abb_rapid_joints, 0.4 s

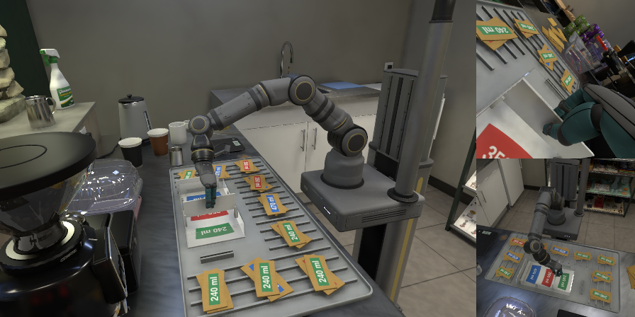R joints 0 40 2 73 43 67 -104, 557 135 69, 7 6 -100, 4 100 6, 0, tips 13 34 104, 18 43 106, 5 44 105. Torso joints 497. Base. Camera 633 835 509, -20 -89 -40, -97 24 -3
MoveAbsJ [-0.4,39.5,2.4,73.0,42.6,66.8,-104.1], vmax, fine, tool0;
g_MoveTo 0.0;
Set_thumb [13.0,34.0,103.6];
Set_index [18.3,42.8,105.6];
Set_middle [4.9,44.4,104.8];
Set_torso [497.0];
Set_base [0.0,0.0,0.0];

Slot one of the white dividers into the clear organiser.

MoveAbsJ [-0.2,40.6,2.8,74.1,42.9,65.2,-105.6], vmax, fine, tool0;
g_MoveTo 0.2;
Set_thumb [16.7,60.8,89.4];
Set_index [15.0,21.7,94.3];
Set_middle [4.4,36.0,100.0];
Set_base [0.2,-0.2,0.0];
